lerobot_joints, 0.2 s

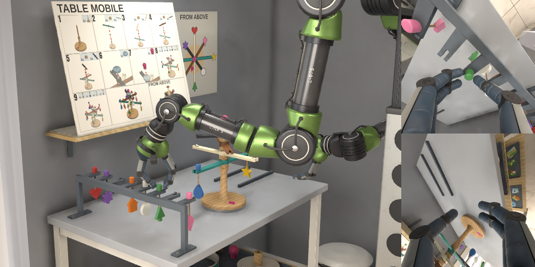R joints -66 -40 112 -88 -73 -61, 327 -140 870, 70 3 -72, -70 26 -67, 37, tips 0 -28 145, 12 27 147, -12 26 147. L joints 23 1 108 1 -74 -161, 494 359 915, 3 -24 -97, 79 60 -12, 18, tips 0 18 144, 12 -17 146, -12 -18 146. Torso joints 697. Base. Camera -534 1478 1405, 60 -77 -22, -79 -62 0
{"right_j1.pos": -66.2, "right_j2.pos": -39.9, "right_j3.pos": 111.6, "right_j4.pos": -88.2, "right_j5.pos": -73.2, "right_j6.pos": -61.0, "right_grip.pos": 29, "right_thumb_x.pos": 0.0, "right_thumb_y.pos": -27.5, "right_thumb_z.pos": 145.4, "right_index_x.pos": 11.5, "right_index_y.pos": 26.7, "right_index_z.pos": 146.7, "right_middle_x.pos": -11.5, "right_middle_y.pos": 26.5, "right_middle_z.pos": 146.6, "left_j1.pos": 23.1, "left_j2.pos": 1.0, "left_j3.pos": 108.0, "left_j4.pos": 1.3, "left_j5.pos": -74.4, "left_j6.pos": -160.7, "left_grip.pos": 15, "left_thumb_x.pos": 0.0, "left_thumb_y.pos": 17.8, "left_thumb_z.pos": 144.2, "left_index_x.pos": 11.5, "left_index_y.pos": -17.3, "left_index_z.pos": 145.8, "left_middle_x.pos": -11.5, "left_middle_y.pos": -18.2, "left_middle_z.pos": 145.8, "t1.pos": 696.9, "forward.pos": 0.0, "left.pos": 0.0, "turn_left.pos": 0.0}

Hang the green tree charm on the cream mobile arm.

{"right_j1.pos": -66.2, "right_j2.pos": -39.9, "right_j3.pos": 111.6, "right_j4.pos": -88.2, "right_j5.pos": -73.2, "right_j6.pos": -61.0, "right_grip.pos": 29, "right_thumb_x.pos": 0.0, "right_thumb_y.pos": -27.9, "right_thumb_z.pos": 145.3, "right_index_x.pos": 11.5, "right_index_y.pos": 27.4, "right_index_z.pos": 146.8, "right_middle_x.pos": -11.5, "right_middle_y.pos": 26.3, "right_middle_z.pos": 146.6, "left_j1.pos": 23.1, "left_j2.pos": 1.0, "left_j3.pos": 108.0, "left_j4.pos": 1.3, "left_j5.pos": -74.4, "left_j6.pos": -160.7, "left_grip.pos": 17, "left_thumb_x.pos": 0.0, "left_thumb_y.pos": 17.2, "left_thumb_z.pos": 145.8, "left_index_x.pos": 11.5, "left_index_y.pos": -16.8, "left_index_z.pos": 147.2, "left_middle_x.pos": -11.5, "left_middle_y.pos": -18.9, "left_middle_z.pos": 146.1, "t1.pos": 696.9, "forward.pos": 0.0, "left.pos": 0.0, "turn_left.pos": 0.0}
